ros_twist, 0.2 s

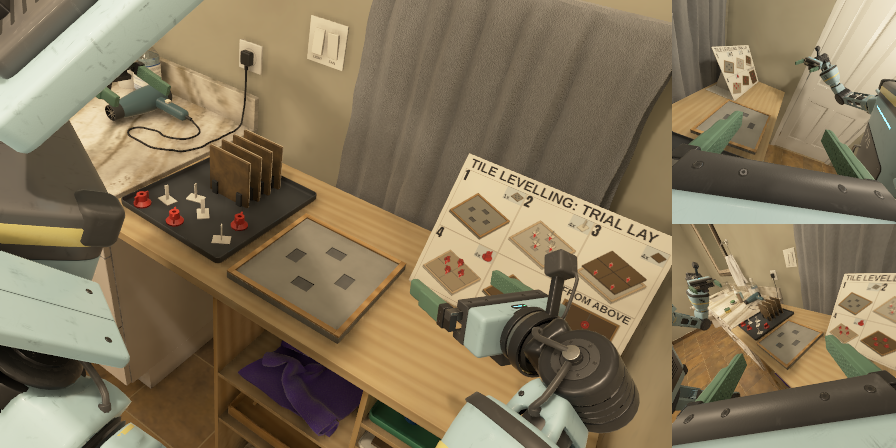R 540 -314 324, 23 92 -31, 97 -26 -4, 110. L 333 302 352, 43 -87 -23, -88 -47 13, 110. Base. Camera 93 -602 752, 51 63 -59, 83 -55 13

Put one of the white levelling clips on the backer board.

right_twist: {linear: {x: 0.000, y: 0.000, z: 0.000}, angular: {x: 0.00, y: 0.00, z: 0.00}}
right_gripper: {position: 0.110}
left_twist: {linear: {x: 0.000, y: 0.000, z: 0.000}, angular: {x: 0.00, y: 0.00, z: 0.00}}
left_gripper: {position: 0.110}
cmd_vel: {linear: {x: -0.014, y: 0.042}, angular: {z: -0.22}}
